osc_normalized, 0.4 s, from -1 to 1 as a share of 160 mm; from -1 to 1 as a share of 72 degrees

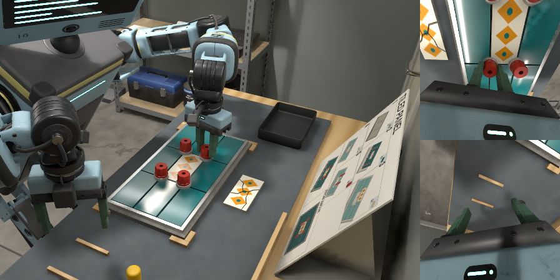R 441 -345 122, 0 0 -100, 82 58 1, 90. L 509 56 62, 0 0 -100, -98 20 0, 28. Base. Camera 874 -727 666, -34 76 -55, 90 44 4

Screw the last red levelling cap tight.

[0.000, 0.000, 0.000, 0.000, 0.000, 0.000, -0.64, -0.004, -0.003, -0.002, -0.002, 0.000, -0.636, 0.99, 0.000, 0.000, 0.000]
